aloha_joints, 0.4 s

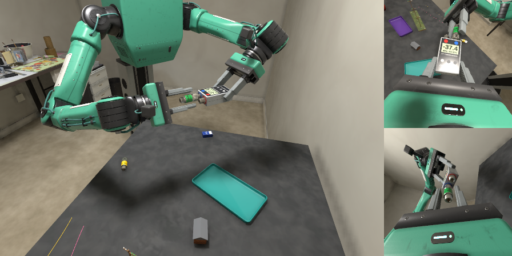R joints 29 39 -15 94 123 -63 173, 636 -224 284, 25 97 0, 52 -14 -85, 34. L joints 81 9 -71 63 -67 72 -56, 675 -129 290, -19 -72 -67, -97 25 0, 55. Torso joints 643. Camera 1036 -575 538, -62 56 -56, 66 75 1
[1.411, 0.154, -1.237, 1.095, -1.178, 1.264, -0.980, 0.50, 0.513, 0.689, -0.257, 1.641, 2.150, -1.098, 3.018, 0.31, 0.643]

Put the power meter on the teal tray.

[1.409, 0.154, -1.235, 1.096, -1.175, 1.263, -0.981, 0.41, 0.488, 0.600, -0.149, 1.643, 2.041, -1.180, 2.319, 0.31, 0.643]
